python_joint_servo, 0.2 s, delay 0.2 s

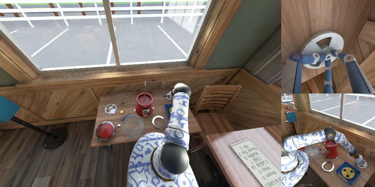R joints 26 76 -1 66 11 5 -8, 685 -317 25, 49 -25 -83, 74 -39 55, 17, tips 0 -16 133, 16 8 150, -14 8 149. Torso joints 581. Base. Head -7 49. Camera 17 142 883, 66 -8 -75, -12 -99 0
arm.servo_j([0.457, 1.325, -0.023, 1.156, 0.184, 0.079, -0.147])
arm.gripper.move(0.017)
arm.move_thumb(0.000, -0.016, 0.133)
arm.move_index(0.016, 0.008, 0.150)
arm.move_middle(-0.014, 0.008, 0.149)
torso.move(0.581)
base.move(0.000, 0.000, 0.000)
head.move(-0.121, 0.849)

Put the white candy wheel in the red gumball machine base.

arm.servo_j([0.457, 1.301, -0.023, 1.173, 0.183, 0.089, -0.146])
arm.gripper.move(0.002)
arm.move_thumb(0.000, -0.013, 0.132)
arm.move_index(0.001, 0.001, 0.144)
arm.move_middle(-0.005, 0.001, 0.146)
